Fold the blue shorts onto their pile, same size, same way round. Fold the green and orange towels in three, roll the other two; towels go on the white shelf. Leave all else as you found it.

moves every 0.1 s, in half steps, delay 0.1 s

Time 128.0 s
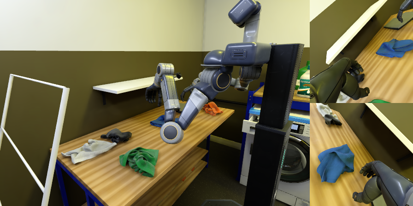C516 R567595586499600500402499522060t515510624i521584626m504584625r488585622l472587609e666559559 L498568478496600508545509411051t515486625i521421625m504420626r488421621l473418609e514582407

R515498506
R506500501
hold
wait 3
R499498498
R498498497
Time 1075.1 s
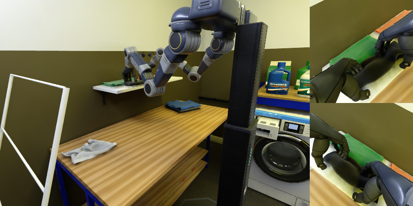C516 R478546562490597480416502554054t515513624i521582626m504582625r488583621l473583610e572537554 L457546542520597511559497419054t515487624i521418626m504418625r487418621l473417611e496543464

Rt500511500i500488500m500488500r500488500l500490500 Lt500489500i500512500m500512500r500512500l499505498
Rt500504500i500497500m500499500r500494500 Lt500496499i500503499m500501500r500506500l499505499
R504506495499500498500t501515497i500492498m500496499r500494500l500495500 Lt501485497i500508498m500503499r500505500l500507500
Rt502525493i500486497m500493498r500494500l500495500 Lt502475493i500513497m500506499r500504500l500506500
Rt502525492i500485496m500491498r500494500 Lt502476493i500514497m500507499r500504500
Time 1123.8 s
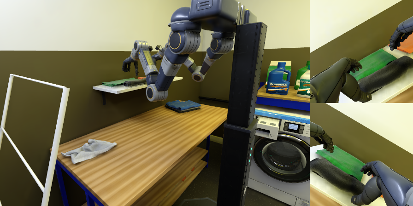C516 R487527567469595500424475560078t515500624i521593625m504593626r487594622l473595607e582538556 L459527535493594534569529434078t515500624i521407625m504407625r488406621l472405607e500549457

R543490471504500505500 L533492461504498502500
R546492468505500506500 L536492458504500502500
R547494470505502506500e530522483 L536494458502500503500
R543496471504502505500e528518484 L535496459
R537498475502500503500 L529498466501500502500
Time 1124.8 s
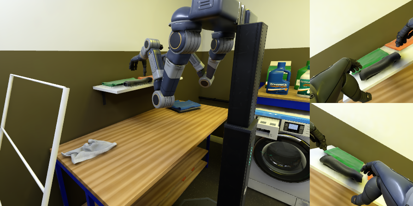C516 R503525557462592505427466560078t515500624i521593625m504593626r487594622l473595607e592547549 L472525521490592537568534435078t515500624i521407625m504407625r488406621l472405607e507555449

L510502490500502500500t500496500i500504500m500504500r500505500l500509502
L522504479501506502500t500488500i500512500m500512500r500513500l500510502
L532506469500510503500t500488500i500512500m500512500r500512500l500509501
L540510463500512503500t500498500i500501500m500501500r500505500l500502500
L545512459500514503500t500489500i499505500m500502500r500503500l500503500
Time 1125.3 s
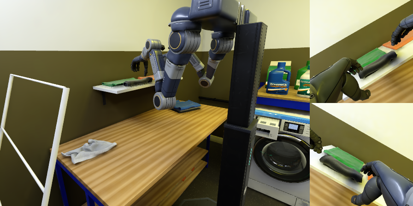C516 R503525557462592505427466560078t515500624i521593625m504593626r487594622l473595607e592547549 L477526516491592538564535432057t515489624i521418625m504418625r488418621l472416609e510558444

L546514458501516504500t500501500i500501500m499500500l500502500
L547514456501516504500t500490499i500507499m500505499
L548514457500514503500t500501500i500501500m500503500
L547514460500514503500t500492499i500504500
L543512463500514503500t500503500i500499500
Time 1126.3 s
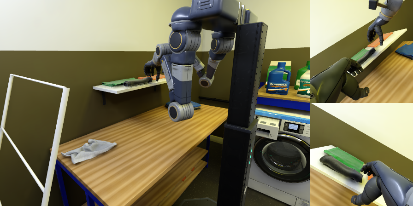C516 R503525557462592505427466560078t515500624i521593625m504593626r487594622l473595607e592547549 L496532499494592539546537420050t515486624i521421625m504420625r488420621l472418609e526563424

hold
B501506506
B503517517
B505529529
B507539539
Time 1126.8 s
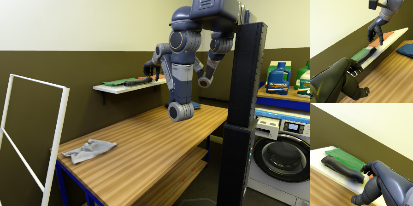C516 R498525553461592503425466557078t515500624i521593625m504593626r487594622l473595607e581546545 L492532495492592538549537421050t515486624i521421625m504420625r488420621l472418609e522563417

B508548548
B508555555
B508559559
B508561561
R509496498 B508561561
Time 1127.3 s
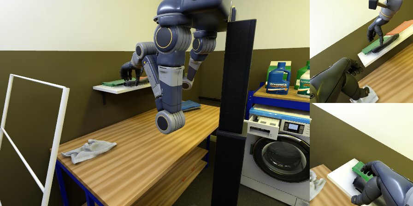C516 R455525512462592496415467541078t515500624i521593625m504593626r487594622l473595607e539547523 L462533455486592537564537433050t515486624i521421625m504420625r488420621l472418609e507563385

B508558559
B508553554
B507546547
B506537537
B504526527
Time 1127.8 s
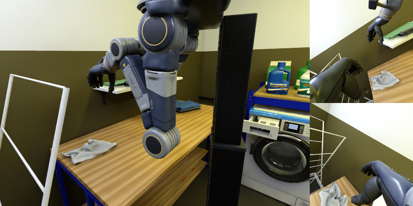C516 R423525464464592489408467522078t515500624i521593625m504593626r487594622l473595607e505547495 L442533409478592533577537447050t515486624i521421625m504420625r488420621l472418609e501563354

B502514515
B501504505
hold
hold
hold
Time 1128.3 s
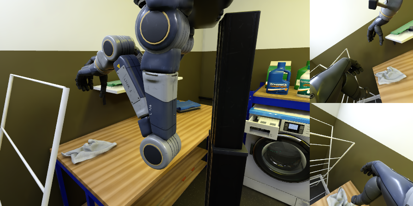C516 R420525457464592487408466519078t515500624i521593625m504593626r487594622l473595607e501547491 L440532403477592532578537450050t515486624i521421625m504420625r488420621l472418609e500563350

hold
hold
hold
hold
hold
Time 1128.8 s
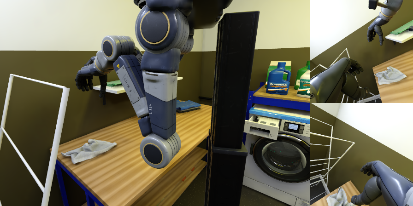C516 R419525456464592487408466519078t515500624i521593625m504593626r487594622l473595607e501547491 L439532402477592532578537450050t515486624i521421625m504420625r488420621l472418609e500563349

hold
R502500499 L502500499
R502506496e500506500 L500506497e498508501
R502516496e498516501 L502516496e498518501
R502524499e498526501 L503526498e498528501
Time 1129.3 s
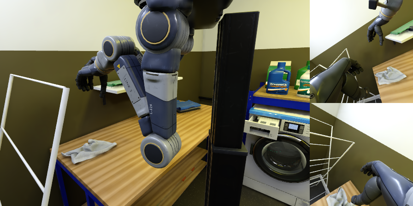C516 R419526456464592487408466519078t515500624i521593625m504593626r487594622l473595607e501548491 L439534402477592532578537450050t515486624i521421625m504420625r488420621l472418609e501565349

R503534500e498534501 L503534500e498536501
R503542500e502542499 L503542500e503540498
R502548499e508548494 L502550499e515542494
R502546499e506546495 L502548499e514540495
R503540498e502542499 L503540498e502540499
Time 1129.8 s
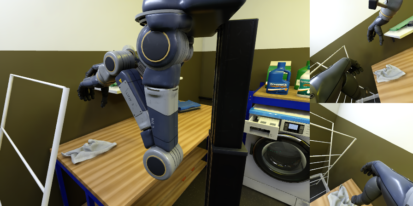C516 R419538456464592487408467519078t515500624i521593625m504593626r487594622l473595607e502560490 L439545402477592532578537450050t515486624i521421625m504420625r488420621l472418609e503576348

R503538498e500540500 L503538498e496540501
R502538499e498540501 L502540499e498540501
R502540499e500540500 L502540499e500540500
R502538499e498538501 L503538500e496540501
R502538499e500540500 L502538499e498540501
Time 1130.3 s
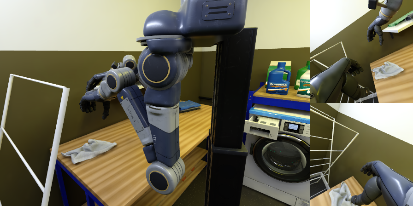C516 R419549456464592487408466519078t515500624i521593625m504593626r487594622l473595607e502571490 L440557402477592532578537450050t515486624i521421625m504420625r488420621l472418609e503587348

R502538499e500540500 L502538499e498540501
R503540498e500540500 L502540499e500540500
R504538499e498540501 L502538499e497540502
R503538500e498540501 L503538498e498540501
R502538499e500540500 L503540498e500540500
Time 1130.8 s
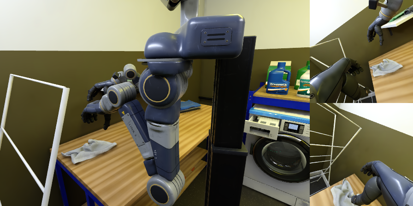C516 R420560456464592487408466519078t515500624i521593625m504593626r487594622l473595607e503583490 L440568402477592532578537450050t515486624i521421625m504420625r488420621l472418609e503598348

R502540499e500540500 L502540499e500540500
R502538499e500540500 L502540499e498540501
R502538499e497538500 L502538499e496540501
R502538499e498538501 L503538500e496540501
R502536499e498538501 L502536499e496540501
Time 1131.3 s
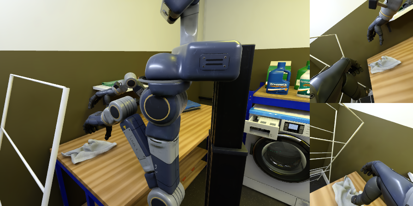C516 R419572456464592487408466519078t515500624i521593625m504593626r487594622l473595607e503594490 L440579402477592532578537450050t515486624i521421625m504420625r488420621l472418609e503609348

R502536499e498538501 L502538499e497540502
R503538498e498540501 L502538499e498540501
R503536498e497538502 L503536500e492540503
R502528499e489532506 L502528499e479540508
R502518499e489522506 L502518499e480530507
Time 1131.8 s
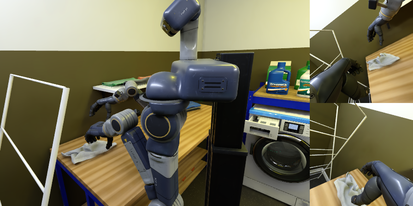C516 R420582456464592487408466519078t515500624i521593625m504593626r487594622l473595607e501604490 L440589402477592532578537450050t515486624i521421625m504420625r488420621l472418609e501620349

R502508499e495510504 L502508499e492514503
hold
hold
hold
hold
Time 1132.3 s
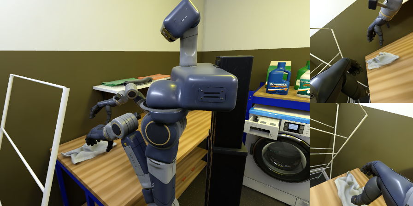C516 R420584456464592487408466519078t515500624i521593625m504593626r487594622l473595607e501605491 L440591402477592532578537450050t515486624i521421625m504420625r488420621l472418609e500622350

R490504500502496499500t500503500i500498500m500499500r500498500
R477506499503492498500t500511500i500490500m500490500r500490500l500493502
R466508498505488496500t500513500i500488500m500488500r500488500l500491502
R458512497505484496500t500512500i500488500m500488500r500488500l500488501
R450516497505480496500t500511500i500488500m500488500r500488500l500487500
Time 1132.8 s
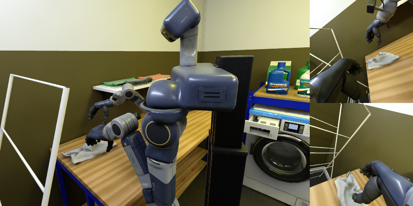C516 R413585456467593487406468511056t515512624i521582625m504583626r487583622l473586609e498603492 L440591402477592532578537450050t515486624i521421625m504420625r488420621l472418609e500622350

R448518496506480495500t500501500i500499500m500496500r500494500l500493500
R448520496508480497500t500506499i500496499m500498499r500495500l500494500
R448520496508480497500t500501500i500496500m500496500r500497500
R450520497506480495500t500503500
R450522497506480495500t500503500i500499500m500499500e473474507
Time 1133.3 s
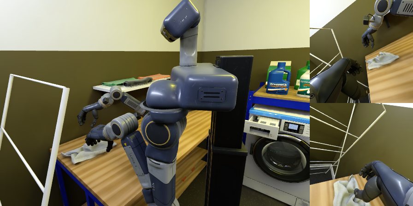C516 R399591456474596487404473491039t515519624i521573625m505574626r487573622l473574609e490597494 L440591402477592532578537450050t515486624i521421625m504420625r488420621l472418609e500622350

R450524497506480498500t501516498i500493499m500497499e474474505
R453526497506482498500t500502500i500498500m500498500
R455528496506482498500t501509498i500494499m500495499
R453528497504484499500t499494501i500503500m499501500
R456530498504484499500
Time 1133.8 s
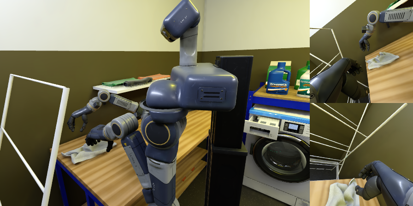C516 R385599455480597488407478472024t516529623i521567625m504569625r487572622l473574609e483590494 L440591402477592532578537450050t515486624i521421625m504420625r488420621l472418609e500622349

R456532498504484499500i500504501
R456534498504484499500
R458534497504484499500
R462534496504486499500
R466532498504488499500
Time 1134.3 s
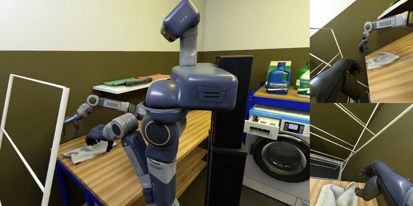C516 R372609455484598490412481457033t515523624i521571626m504572625r487572622l473574609e474585489 L440591402477592532578537450050t515486624i521421625m504420625r488420621l472418609e500622349

R474526499504490499500
R483518497503492500500
R492508499
hold
hold
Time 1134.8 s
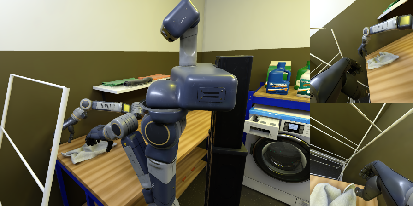C516 R367614455485598491415483450033t515523624i521571626m504572625r487572622l473574609e470583485 L440591402477592532578537450050t515486624i521421625m504420625r488420621l472418609e500622349

hold
hold
hold
R498504497502498499500
R494508495
R488512494502496499500
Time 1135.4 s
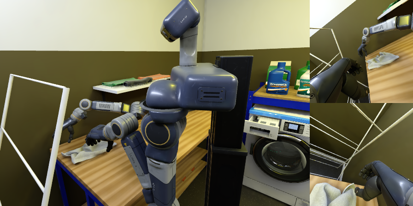C516 R366615454486599491416483449033t515523624i521571626m504572625r487572622l473574609e469582484 L440591402477592532578537450050t515486624i521421625m504420625r488420621l472418609e500622349

R487516492502496496500
R486520491502496496500
R486522491503496498500
R488522494503496498500
R489522496503496498500
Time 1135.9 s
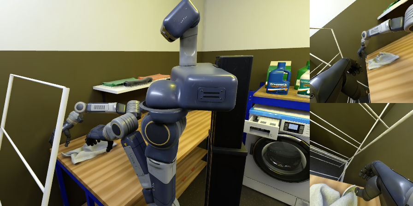C516 R362621452490599493417488445033t515523624i521571626m504572625r487572622l473574609e464578478 L440591402477592532578537450050t515486624i521421625m504420625r488420621l472418609e500622349

R492524496502496499500
R495524496502496499500
R499526498
R500526497
R502526499
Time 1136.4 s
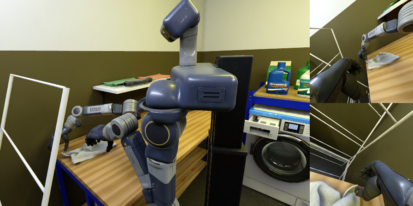C516 R360629452491599494419489443033t515523624i521571626m504572625r487572622l473574609e461575472 L440591402477592532578537450050t515486624i521421625m504420625r488420621l472418609e500622349

R502522499
R503518500
R502512499
hold
R504500499
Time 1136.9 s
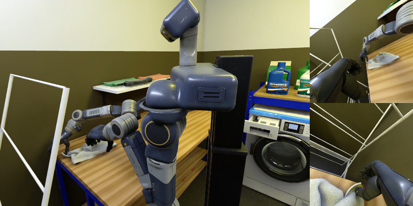C516 R359633452491599494419489443033t515523624i521571626m504572625r487572622l473574609e460575470 L440591402477592532578537450050t515486624i521421625m504420625r488420621l472418609e500622349

hold
hold
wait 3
R506496501
hold
hold
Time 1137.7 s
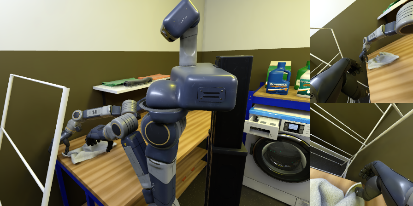C516 R360633452491599494419489443033t515523624i521571626m504572625r487572622l473574609e460576470 L440591402477592532578537450050t515486624i521421625m504420625r488420621l472418609e500622349

hold
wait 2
R506498501t500504500i500495500m500496500r500496500l500496500
Rt500505500m500495500r500495500l500495500
R507498502t500505500i500494500m500495500r500495500l500495500
R508498501t500504500i500494500m500495500r500495500l500495500
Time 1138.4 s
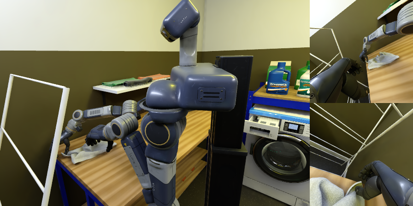C516 R360633452491599494419489443024t515527624i521566626m504567625r487567622l473569609e461576471 L440591402477592532578537450050t515486624i521421625m504420625r488420621l472418609e500622349

R510500503t500504500i500494500m500495500r500495500l500495500
R507498502t500504500i500494500m500495500r500495500l500495500
R507498502t500504500i500494500m500495500r500495500l500495500
R507498502t500504500i500494500m500495500r500495500l500495500
R507498502t500504500i500494500m500495500r500495500l500495500
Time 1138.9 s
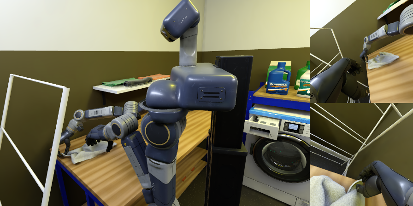C516 R361633453491599494419489443009t515533624i521557626m504559625r487559622l472561609e462578473 L440591402477592532578537450050t515486624i521421625m504420625r488420621l472418609e500622349

R507498502t500504500i500493499m500495500r500495500l500495500
R508498501t500504500i500493499m500495500r500495500l500495500
R507498502t500505500i500494499m500495500r500494500l500495500
Rt500506500m500495500r500494500l500495500
R504498499m500494499r500494500l500495500
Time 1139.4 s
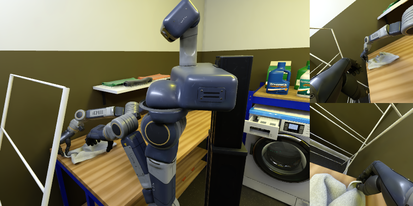C516 R362634454491599494418489443001t515536626i522551626m503552626r487551622l472553609e463579474 L440591402477592532578537450050t515486624i521421625m504420625r488420621l472418609e500622349

Rt500510497i499494498m501497498
Rt502521493i498488496m501494497
Rt503531487i497482493m501492496l501499500
R506492498500502500500t504533484i498481491m501490495
R509486498498504501500t503533485
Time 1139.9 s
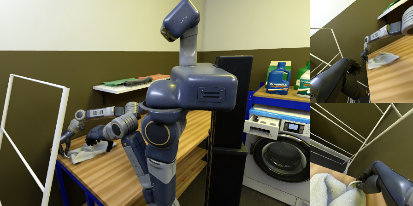C516 R363633454491599494418489444000t515538625i523550626m504552626r487547622l473549609e464580475 L440591402477592532578537450050t515486624i521421625m504420625r488420621l472418609e500622349

R514480499498506504500e517514527
R519474499498506504500i498480491e524518532
R522470496498506504500e523520528
R522468496496508505500e522520523
R520468497496508505500
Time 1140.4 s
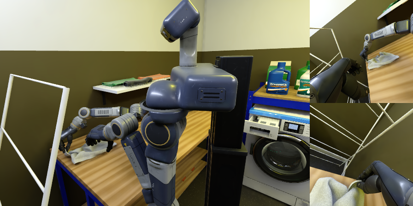C516 R367626453487599492415485449000t515540625i521552626m504552626r487547622l473549609e471586483 L440591402477592532578537450050t515486624i521421625m504420625r488420621l472418609e500622350

R520468497496508505500
R519470496498508504500
R518472497498506504500
R513480498497504502500
R510484497498504501500
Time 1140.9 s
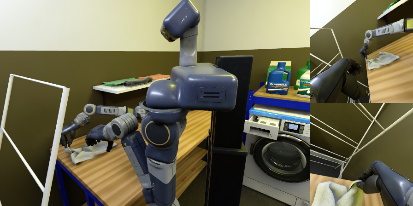C516 R371619452482598491413480455000t515540625i522552626m504552626r487547622l473549609e476589486 L440591402477592532578537450050t515486624i521421625m504420625r488420621l472418609e500622349

hold
hold
hold
hold
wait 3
R508490497500502503500
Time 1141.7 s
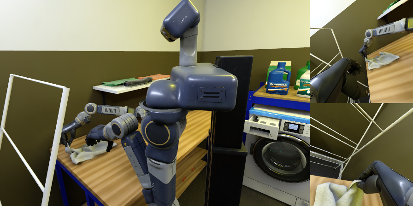C516 R371618452482598491413480456000t515540625i522552626m504552626r487547622l473549609e476589487 L440591402477592532578537450050t515486624i521421625m504420625r488420621l472418609e500622349

R516482495498504504500
R525474494498508504500
R531466495498510504500
R537462493498510504500
R540462493498510504500e522510513
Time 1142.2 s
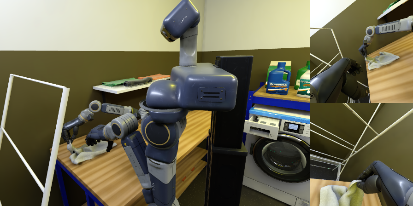C516 R378610451477597491410475463000t515540625i522551626m504552626r487547622l473549609e482593489 L440591402477592532578537450050t515486624i521421625m504420625r488420621l472418609e500622349

R538462491499512506500
R540462490499512506500
R541462492498510504500
R541462492498510504500
R541462492499512506500
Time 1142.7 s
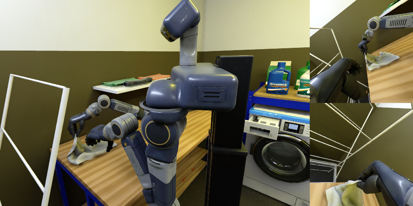C516 R389600449471595492408470473000t515540625i522551626m504552626r487547622l473549609e488597491 L440591402477592532578537450050t515486624i521421625m504420625r488420621l472418609e501622349

R543464491499512506500
R544466492498510504500
R544466492498510504500
R543466491499510506500e508504504
R544466492499510506500
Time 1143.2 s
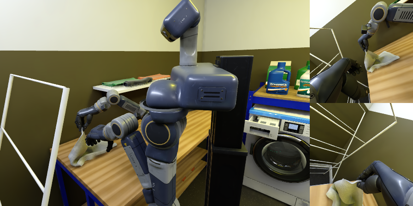C516 R400591447466594494408465483000t515540625i522551626m504552626r487547622l473549609e491600491 L440591402477592532578537450050t515486624i521421625m504420625r488420621l472418609e500622349

R546468491499510506500
R546468491501508504500
R543470491501508504500
R540472493498508504500
R532480493500506503500
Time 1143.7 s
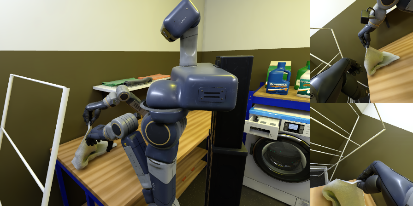C516 R411582445460592496409460492000t515540625i522551626m504552626r487547622l473549609e492601490 L440591402477592532578537450050t515486624i521421625m504420625r488420621l472418609e500622350

R524486495501506502500
R513492498
hold
hold
hold
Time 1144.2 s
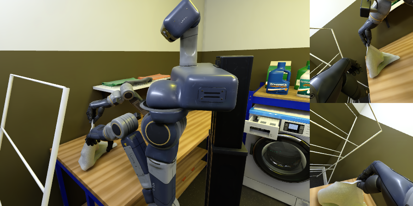C516 R414580444460591498409460494000t515540625i522551626m504552626r487547622l473549609e492601490 L440591402477592532578537450050t515486624i521421625m504420625r488420621l472418609e500622350

hold
R502496499 L502498499
R502490499e502490503 L502492499e500492500
R502482499e502482503 L502482499e502482499
R503472498e503472500 L502472499e502472499
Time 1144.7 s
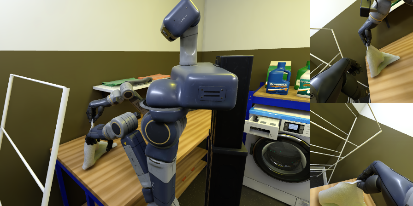C516 R414578444460591498409460494000t515540625i522551626m504552626r487547622l473549609e492599490 L439589402477592532578537450050t515486624i521421625m504420625r488420621l472418609e500620350

R503462498e503464500 L503462498e500464500
R502454499e500458500 L504454499e494458502
R503448500e494452502 L503448500e483458507
R503450500e494454502 L502450499e485458506
R502454499e498456501 L502454499e491458504
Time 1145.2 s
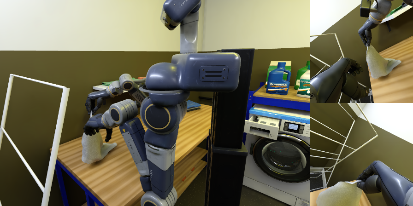C516 R415566444460592498409460494000t515540625i522551626m504552626r487547622l473549609e491587490 L440577402477592532578537450050t515486624i521421625m504420625r488420621l472418609e498609351

R502456499e500458500 L502458499e497458502
R502456499e500460500 L502458499e498460501
R502460499e503462500 L502460499e503460498
R502460499e503460500 L502460499e502460499
R502456499e500460500 L502458499e497460502
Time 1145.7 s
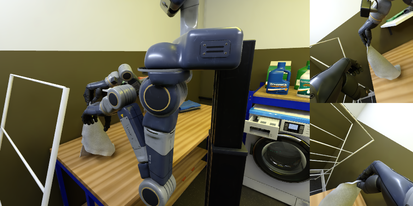C516 R414554444460592498409460494000t515540625i522551626m504552626r487547622l473549609e491575490 L439565402477592532578537450050t515486624i521421625m504420625r488420621l472418609e497597351

R502458499e500460500 L503460500e500460500
R503458498e501460502 L503458500e500460500
R503460498e503462500 L502460499e502460499
R502458499e503462500 L502460499e502460499
R503458500e503460500 L503460498e500460500
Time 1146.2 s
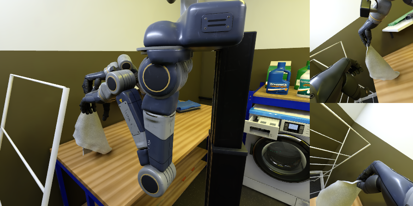C516 R414543444460592497409460494000t515540625i522551626m504552626r487547622l473549609e490564490 L439554402477592532578537450050t515486624i521421625m504420625r488420621l472418609e497586351

R502458499e501460502 L503458498e498460501
R502460499e502462499 L503458500e500460500
R502458499e502460499 L503458500e500458500
R503458498e503460500 L502460499e502458499
R503458498e503460500 L502460499e502460499
